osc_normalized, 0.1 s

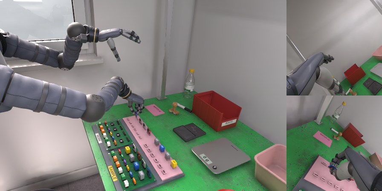R 652 18 830, 2 -2 -100, 100 -5 2, 3, tips 15 37 124, 24 56 125, 6 55 126, -9 41 58, -21 40 52. L 587 -25 1191, 64 -19 -74, -72 20 -67, 96, tips 15 12 123, 21 -106 124, 4 -106 125, -13 -107 122, -28 -104 102. Base. Camera 239 -823 1421, 42 78 -46, 89 -46 3

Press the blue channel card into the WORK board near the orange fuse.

[-0.094, -0.107, 0.001, -0.028, 0.005, -0.001, 1.00, 0.000, 0.000, 0.000, 0.000, 0.000, 0.000, 0.000, 0.000, 0.000, 0.000, 0.000, 0.000, 0.000, 0.000, 0.000, 0.000, 0.000, 0.000, 0.000, 0.000, 0.000, -1.00, 0.000, 0.000, 0.000, 0.000, 0.000, 0.000, 0.000, 0.000, 0.000, 0.000, 0.000, 0.000, 0.000, 0.000, 0.000, 0.000, 0.000, 0.000]
